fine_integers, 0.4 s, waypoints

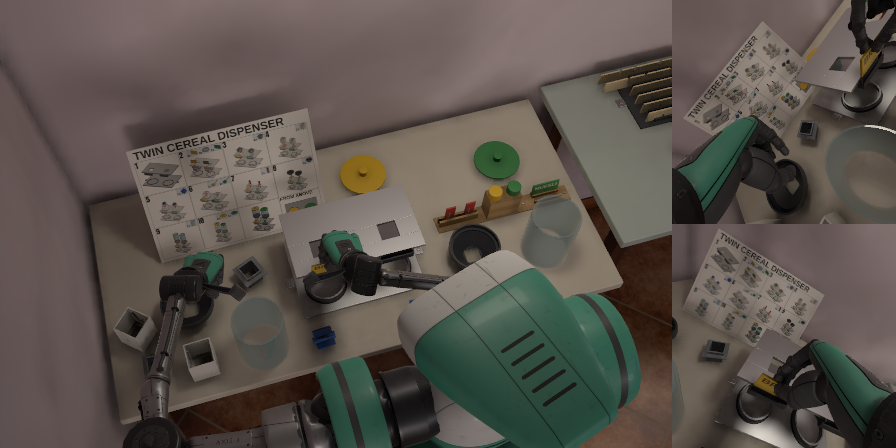R 456 136 946, 16 17 -97, 99 -3 16, 0, tips 15 40 124, 23 53 126, 7 53 126, -11 43 56, -22 42 51. L 467 376 946, -1 0 -100, -91 42 1, 7, tips 15 -31 124, 16 -63 126, 7 -43 74, -10 -40 66, -22 -39 60. Base. Camera -319 304 2464, 49 -12 -86, -27 -96 -2
45569,13631,94600,-22205,-21796,-3727,0,1534,3997,12421,2292,5294,12590,707,5329,12572,-1053,4255,5613,-2210,4197,5107,46685,37610,94623,16938,-26382,-121,722,1476,-3085,12402,1564,-6271,12557,654,-4343,7419,-991,-4012,6599,-2164,-3866,5979,0,0,0

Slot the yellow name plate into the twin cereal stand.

45516,13648,94254,-21877,-22124,-3850,0,1903,6569,11235,1978,3730,11901,557,4305,12056,-1025,4239,5609,-2141,4116,5078,46687,37578,94636,16940,-26384,-126,752,1463,-3097,12401,1500,-6277,12480,651,-4347,7433,-995,-4003,6596,-2139,-3864,5979,-3,4,2
